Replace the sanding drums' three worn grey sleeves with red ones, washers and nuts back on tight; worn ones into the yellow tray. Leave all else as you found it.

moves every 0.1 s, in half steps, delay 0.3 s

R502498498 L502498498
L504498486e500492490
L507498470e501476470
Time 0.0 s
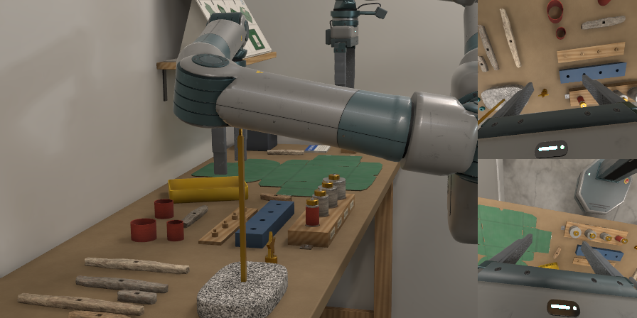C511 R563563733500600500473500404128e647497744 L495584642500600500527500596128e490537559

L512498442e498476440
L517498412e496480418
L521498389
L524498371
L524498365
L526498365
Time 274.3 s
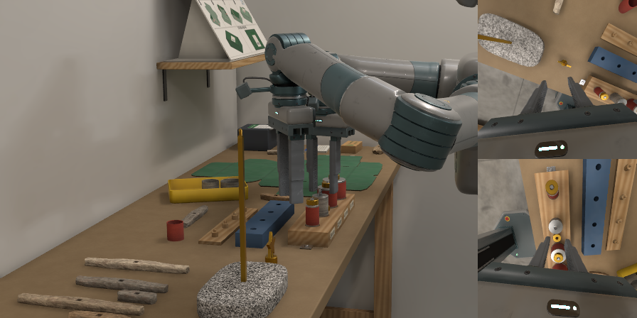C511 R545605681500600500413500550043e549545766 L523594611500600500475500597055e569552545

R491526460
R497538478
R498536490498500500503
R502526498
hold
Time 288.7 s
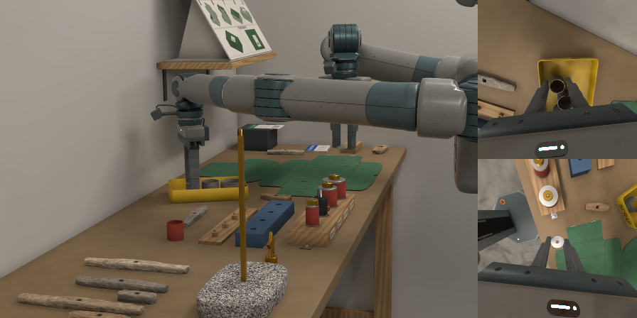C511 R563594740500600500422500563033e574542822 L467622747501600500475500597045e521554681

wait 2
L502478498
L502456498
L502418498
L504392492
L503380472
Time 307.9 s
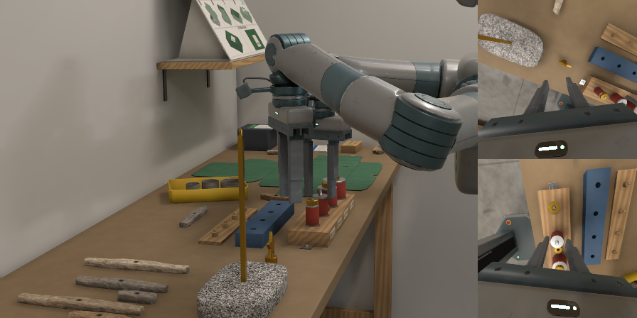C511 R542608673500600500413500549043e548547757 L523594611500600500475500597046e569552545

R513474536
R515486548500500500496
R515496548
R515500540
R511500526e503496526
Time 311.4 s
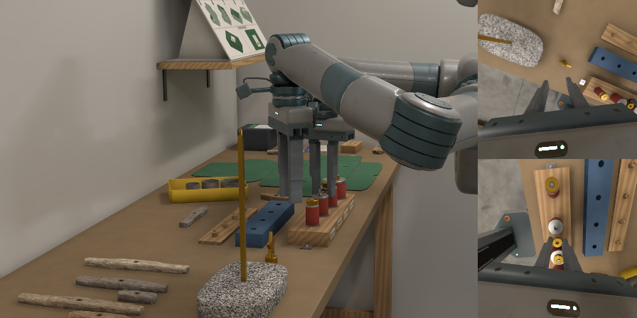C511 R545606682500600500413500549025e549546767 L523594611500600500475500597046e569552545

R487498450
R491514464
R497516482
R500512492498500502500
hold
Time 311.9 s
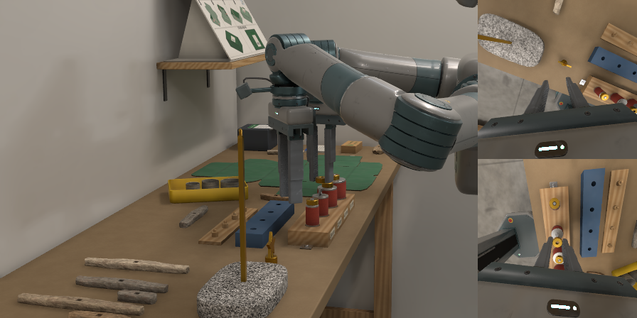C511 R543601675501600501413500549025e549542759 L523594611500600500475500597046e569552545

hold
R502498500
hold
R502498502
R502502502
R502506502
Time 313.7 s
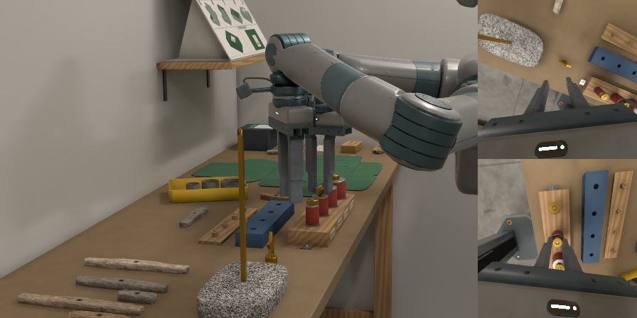C511 R542606673500600500413500549025e548545757 L523594611500600500475500597046e569552545

R502502502500648500500
R502502502500656500500
R502502502500658500500
R502502502500660500500e504474496
R502502502500660500500
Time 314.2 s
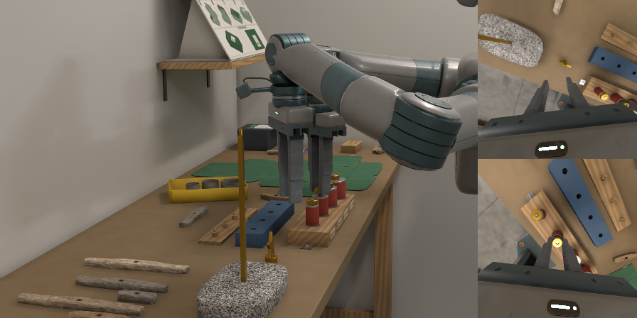C511 R542606673500600500459500591025e549543758 L523594611500600500475500597046e569552545

R502502502502660500500
R502502502502658500500
R502502502500658500500e506470496
R502502502500660500500
R502502504500660500500
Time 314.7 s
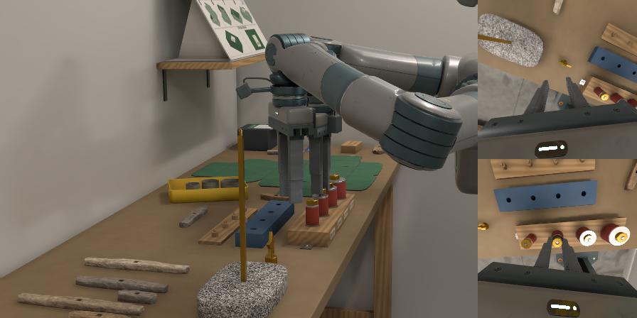C511 R542606673500600500557500582025e549538758 L523594611500600500475500597046e569552545

R502500504500660500500
R502500504502660500500e508466490
R502500502502660500500
R502500502502660500500e512456488
R504500502500658500500
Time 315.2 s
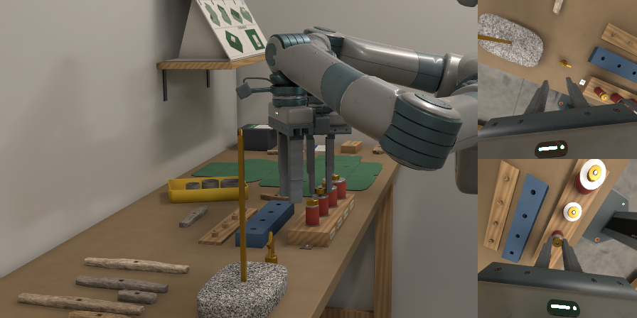C511 R542606673500600499600500493025e551533758 L523594611500600500475500597046e569552545

R504500502500658500500
R504500502500658500500e514456486
R504500502500658500500
R504500502500658500500
R504500502500658500500e521450481
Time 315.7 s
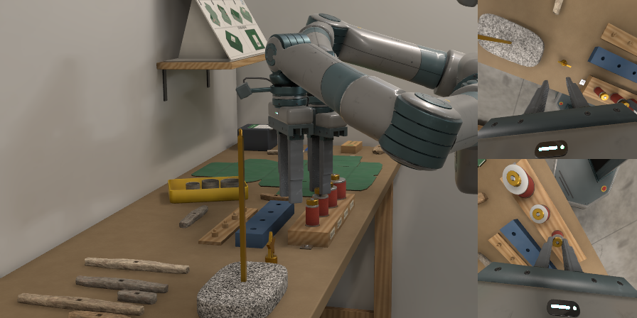C511 R542606673500600500545500410025e553525756 L523594611500600500475500597046e569551545

R504500502500658500500
R504500502500658500500
R502500502500652500500e525450475
R502500502500618500500
R502500502500578500510
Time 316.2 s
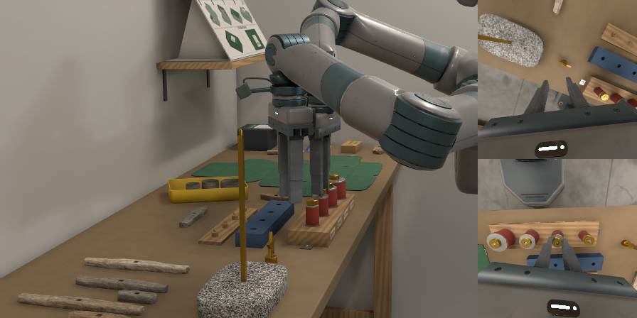C511 R542606673500600500437500422025e557513753 L523594611500600500475500597046e569552545

R502500502500540500500
hold
R502496500
R502496500500494500500
R504496500500456500500
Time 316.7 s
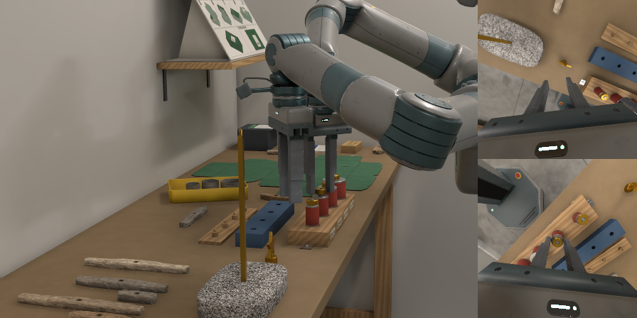C511 R542606673500600500406500465035e560508750 L523594611500600500475500597046e569552545

R504498500500412500500e482536513
R502498502500374500500
R502500502500356500500e475552519
R502498502500350500500
R502498502500348500500
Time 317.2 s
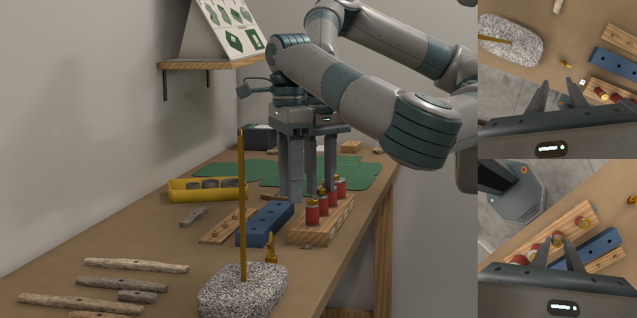C511 R542606673500600500417500444035e559510751 L523594611500600500475500597046e569552545

R502498502500346500500e478556513
R502498502500346500500
R502500500500346500500e484548508
R502500500500346500500
R502498500500346500500
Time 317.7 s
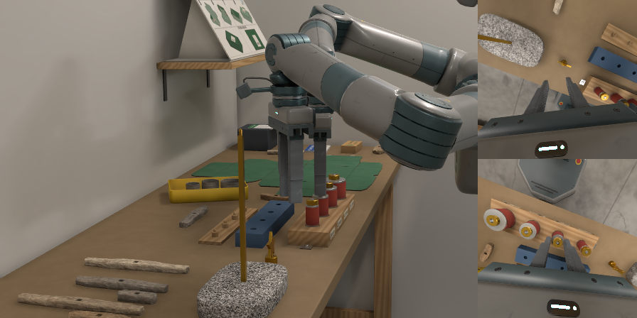C511 R542606673500600500501500400035e555520755 L523594611500600500475500597046e569552545

R502498500500346500500e488540504
R502498502500346500500
R502498502500346500500
R502500502500346500500e490538502
R502498502500346502500
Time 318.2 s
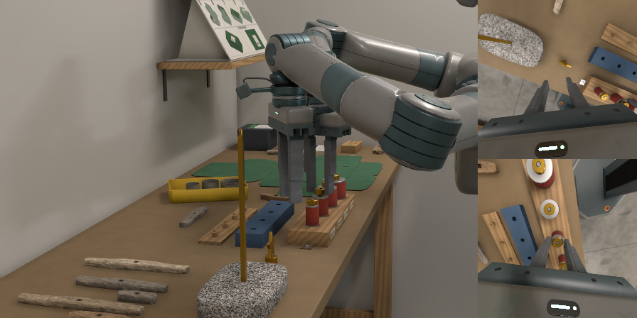C511 R542606673500600500585500448035e552528757 L523594611500600500475500597046e569552545

R502498502500346502500
R504498502500346502500e494530502
R504498500500346500500
R502500502500346500500
R502498500500346500500
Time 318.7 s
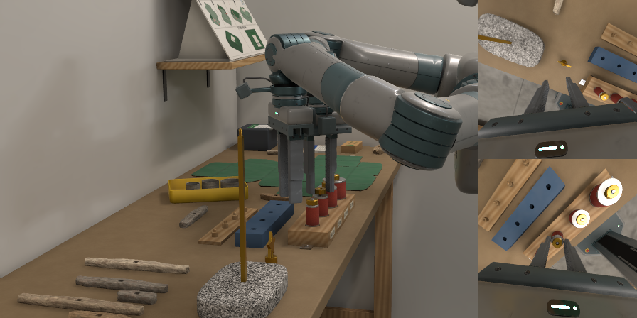C511 R542606673500600500590500544035e550535757 L523594611500600500475500597046e569551545

R502498502500346500500e496524500
R502498500500344500500
R502498500500344500500
R504498500500346500500
R502498502500346500500e496524494
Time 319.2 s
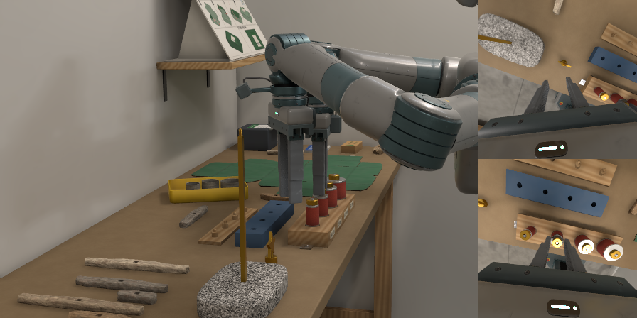C511 R542606673500600500501500600035e549541758 L523594611500600500475500597046e569552545

R502498502500346500500
R502498502500352500500
R504500500500390500500
R502500502500434500500
hold
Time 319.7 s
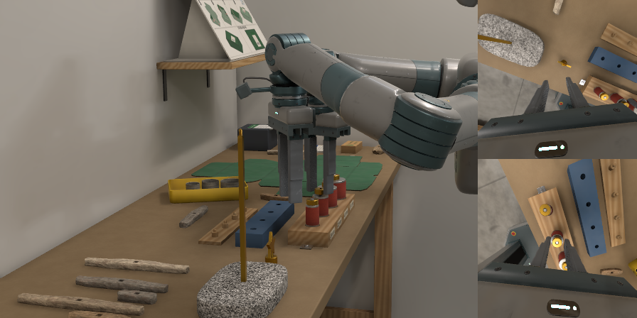C511 R542606673500600500416500554035e548546757 L523594611500600500475500597046e569551545

R502498500
hold
hold
R502498502500500500465
R502498502
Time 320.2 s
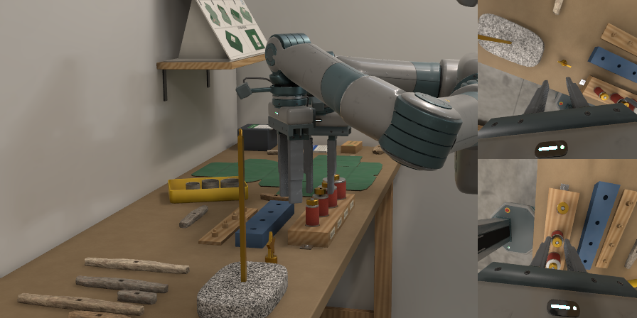C511 R542606673500600500404500528035e548547757 L523594611500600500475500597046e569551545

hold
hold
R502498502500508502500
R502498502500544502500e502486502
R502498502500588502500
R502498502500624500500
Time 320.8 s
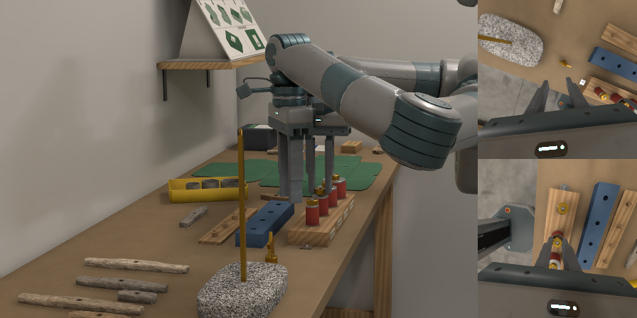C511 R542606673501600500404500527024e548547757 L523594611500600500475500597046e569551545

R502498502500642500500
R502498502500648500500
R502498502500652502500e502480496
R502498502500652502500
R502498502500654502500e504472498
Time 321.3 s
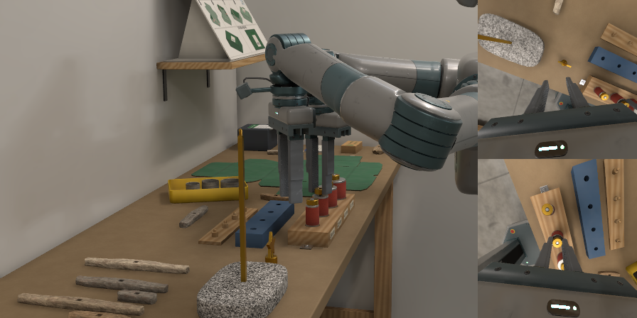C511 R542606673500600500431500572024e548545757 L523594611500600500475500597046e569552545

R502498502500654500500
R502498502500654500500
R502498502500652500500e504474494
R502498502500652500500
R502498502500652500500e506468494
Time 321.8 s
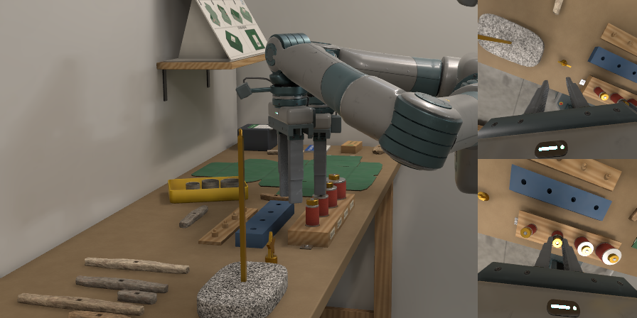C511 R542606673500600500532500595024e549540758 L523594611500600500475500597046e569552545

R502498502500654500500
R502498502500654500500
R502498502500654500500e508466492
R502498502500652500500
R502498502500652500500
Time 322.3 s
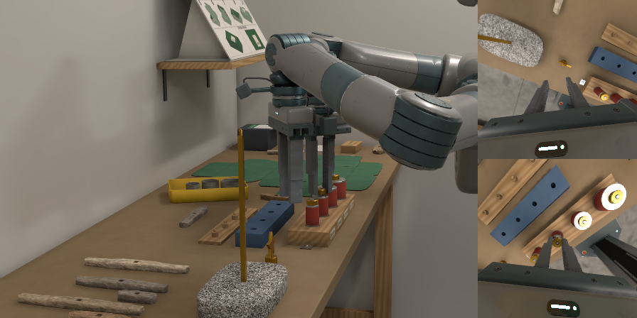C511 R542606673500600500594500534024e550535758 L523594611500600500475500597046e569551545

R502498502500652500500e510462490
R502498502500654500500
R502498502500654500500
R502498502500654500500e514458486
R502498502500652500500
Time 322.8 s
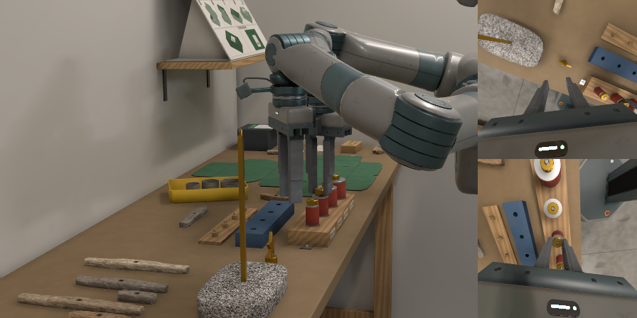C511 R542606673500600500573500431024e552527757 L523594611500600500475500597046e569551545

R502498502500652500500
R502498502500652500500e519452483
R502498502500654500500
R502498502500654500500
R502498502500646500500
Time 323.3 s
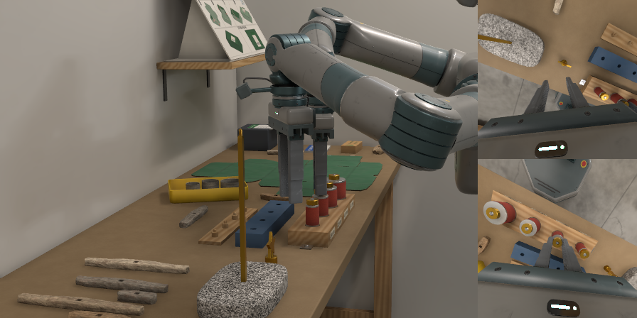C511 R542606673500600500491500400024e554521755 L523594611500600500475500597046e569552545

R502498502500614500500e519460479
R502498502500576500511
hold
hold
R502498502500506502500
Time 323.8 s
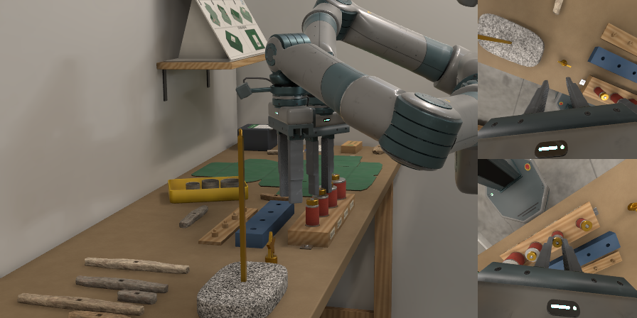C511 R542606673501600500411500455024e559510752 L523594611500600500475500597046e569551545

R502498500500494502500
R504498500500456502500
R504498500500412500500
R502498502500376500500
R502498502500356500500e476556515
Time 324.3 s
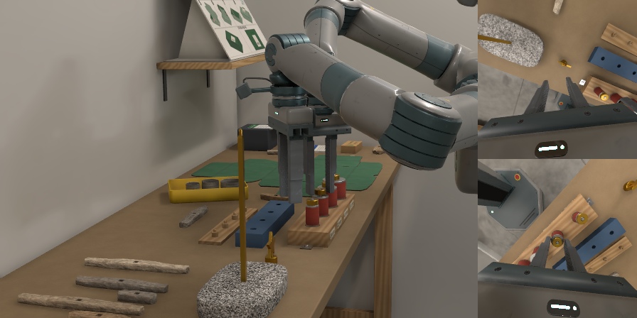C511 R542606673500600500406500465035e560509751 L523594611500600500475500597046e569551545

R502498502500350500500
R502498502500346500500
R502498500500346500500e480552505
R502500502500346500500
R502498502500346502500
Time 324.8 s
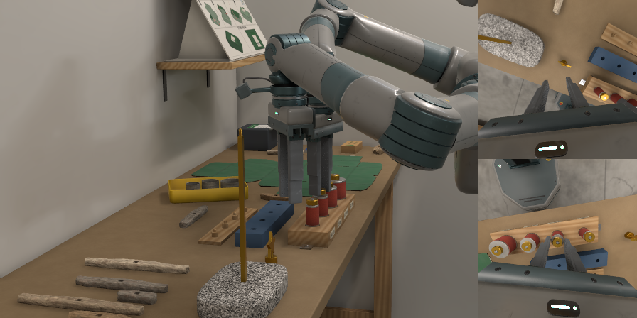C511 R542606673500600500453500412035e556517754 L523594611500600500475500597046e569552545

R502498502500346502500e486544504
R504498502500346502500
R502498500500346500500
R502500500500346500500e490538500
R502498500500346500500
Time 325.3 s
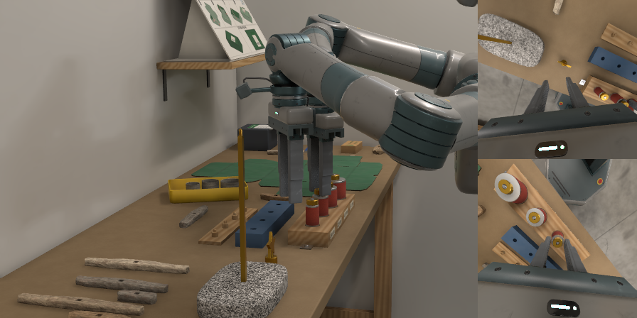C511 R542606673500600500558500419035e552528757 L523594611500600500475500597046e569552545

R502498502500346502500
R504498502500346502500
R502498502500346502500e492532498
R502498502500346500500
R502498500500346500500
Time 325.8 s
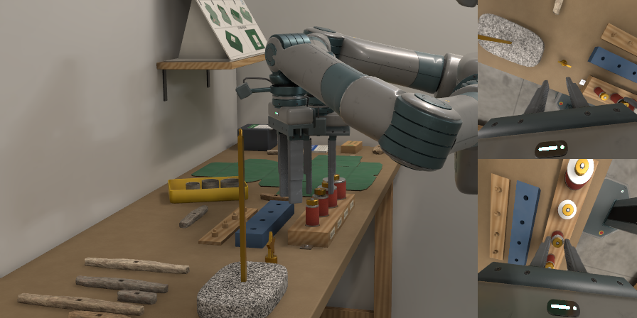C511 R542606673501600500600499496035e551533757 L523594611500600500475500597046e569552545

R502500500500346500500
R504500500500346500500e496524498
R502498502500346502500
R502498502500346502500
R504498502500344500500
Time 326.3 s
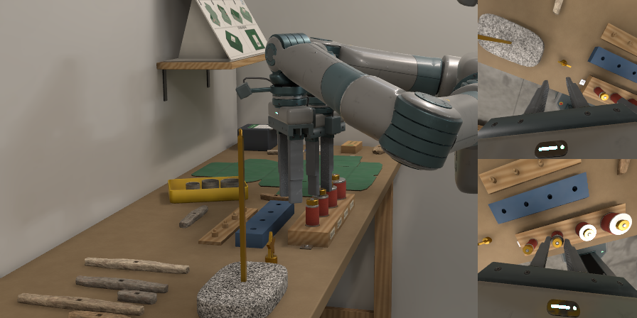C511 R542606673501600500548500587035e549541758 L523594611500600500475500597046e569551545

R502498502500344500500
R502498500500346500500e498518498
R502498500500346500500 Le502496500
R504498500500354500500
R504498500500390500500
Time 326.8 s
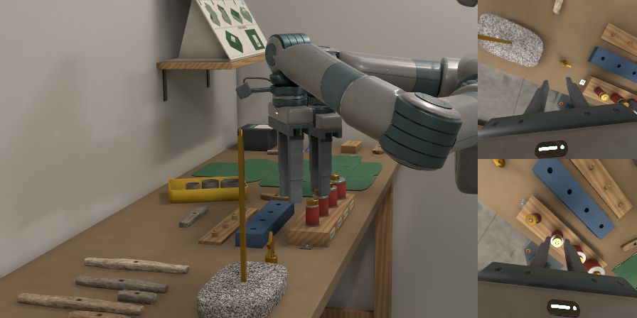C511 R542606673500600500451500587035e548545757 L523594611500600500475500597046e569552545

R502498502500434500500
hold
hold
hold
hold
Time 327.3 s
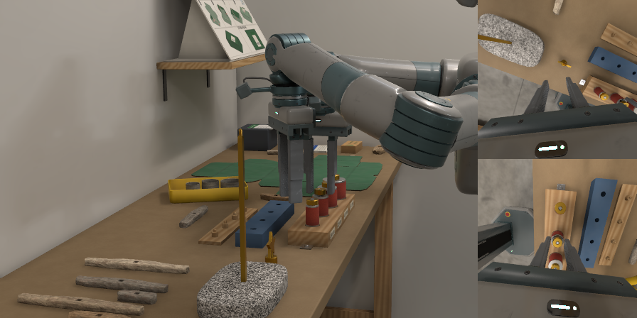C511 R542606673500600500405500532035e548546757 L523594611500600500475500597046e570551545

R504498500500500500465
hold
hold
R502498502
R502498502500508500500
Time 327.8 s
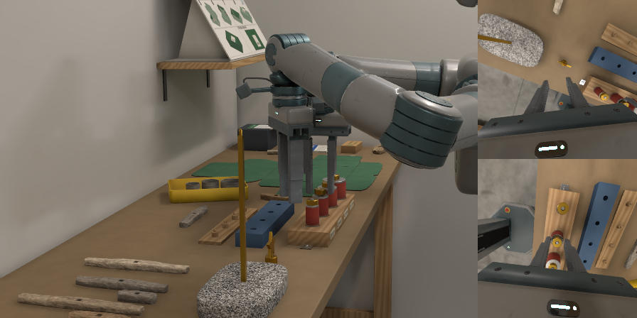C511 R542606673500600500404500527025e548547757 L523594611500600500475500597046e570551545

R502498502500544500500
R502500502500588500500
R502500502500624502500
R502500502500642502500e502484500
R502500502500648502500
R502500502500652500500
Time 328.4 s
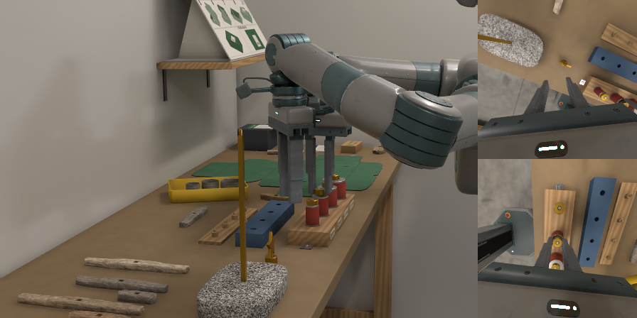C511 R542606673500600500413500550024e548546757 L523594611500600500475500597046e570551545

R502500502500652500500e502480498
R502500502500654500500
R502500502500654502500
R502500502500654502500e504476498
R502500502500652500500
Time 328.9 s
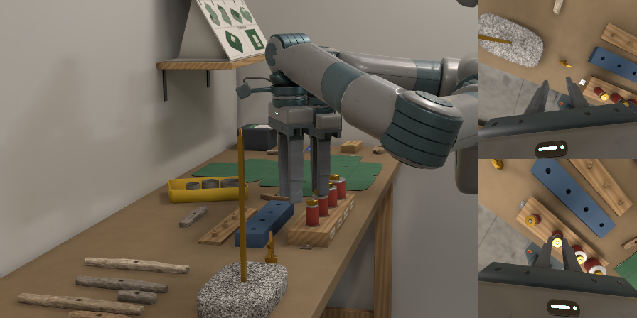C511 R542606673501600500492500600024e549542758 L523594611500600500475500597046e570551545

R502500502500652500500e506470496
R502500502500652500500
R502500502500654500500
R502500502500654500500
R502500502500654500500e506470494
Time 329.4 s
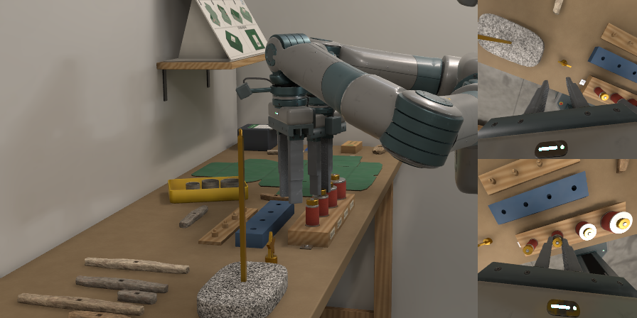C511 R542606673500600500580500560024e550537758 L523594611500600500475500597046e570551545

R502500502502654500500
R502500502502652500500e510460490
R502500502500652500500
R502500502500652500500
R502500502500654500500e512460490
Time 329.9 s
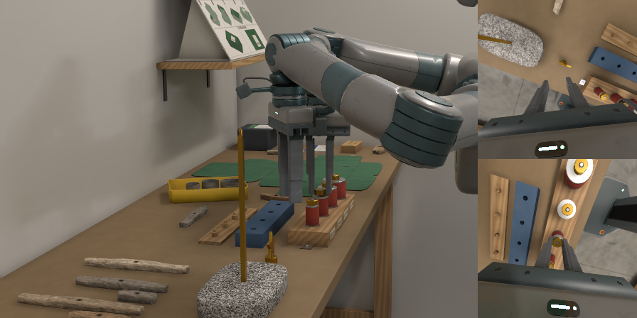C511 R542606673500600500597500475024e551533757 L523594611500600500475500597046e570551545

R502500502500654500500
R504500502500654500500
R504500502500652500500e514458484
R504500502500652500500
R504500502500652500500
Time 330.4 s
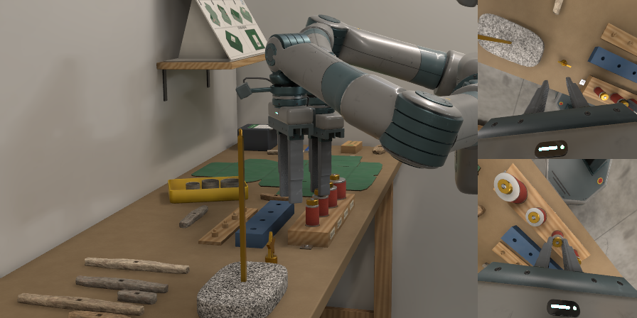C511 R542606673500600500521500402024e553523756 L523594611500600500475500597046e570551545

R504500502500654500500e521450479
R502500502500648500500
R502500502500614500500
R502500502500576500511
hold
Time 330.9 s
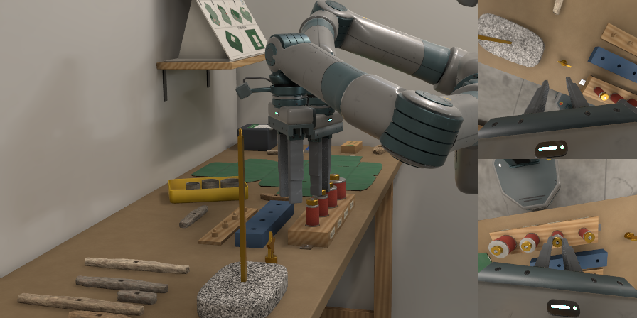C511 R542606673500600500437500423024e556516754 L523594611500600500475500597046e570551545

hold
R502496500
R504496500500494500500
R504496500500456500500
R502498500500412500500e486532510
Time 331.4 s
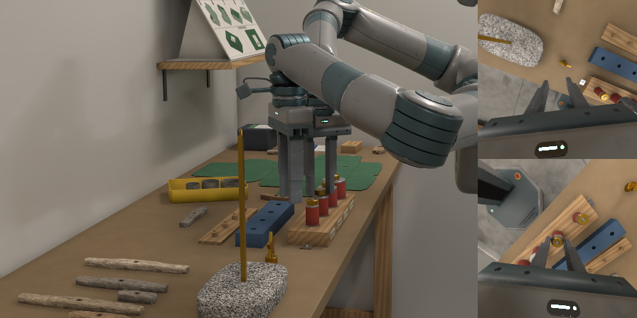C511 R542607673500600500406500465035e558511752 L523594611500600500475500597046e570551545

R502498502500376500500
R502498502500356500500
R502498502500350500500e478554513
R502498502500348500500
R502500502500346500500
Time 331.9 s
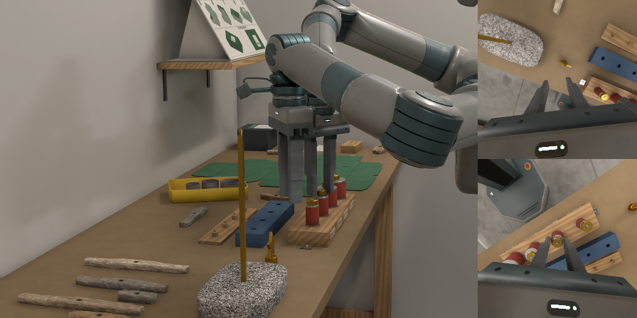C511 R542607673500600500423500436035e557514753 L523594611500600500475500597046e570551545

R502498500500346500500e484548508
R502500500500346500500
R502498500500346502500
R502498502500346502500e488540504
R504498502500346502500
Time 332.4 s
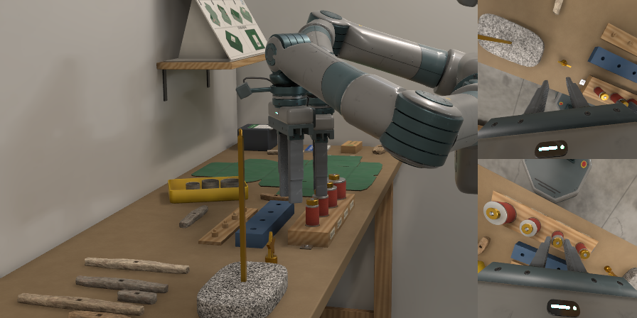C511 R542607673501600500511500401035e553524756 L523594611500600500475500597046e570551545

R502498502500346500500
R502500502500346500500e492534502
R502498502500346500500
R502498500500346500500
R502498500500346500500
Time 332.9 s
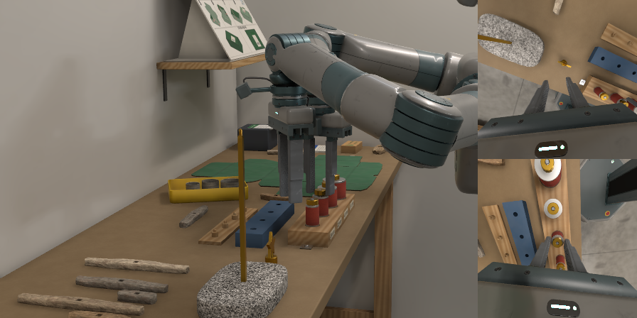C511 R542606673500600500594500466035e551533757 L523594611500600500475500597046e570551545

R502498500500346500500e494530498
R502500502500346502500
R504498502500346502500
R504498502500344502500
R502498502500346500500e496522498
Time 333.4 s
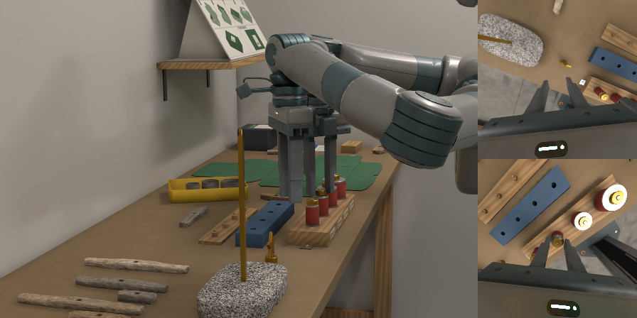C511 R542607673501600500585499553035e550538757 L523594611500600500475500597046e570551545

R502498500500346500500
R502498500500346500500
R502498500500346500500
R502500502500346500500
R502500502500346500500e498518498
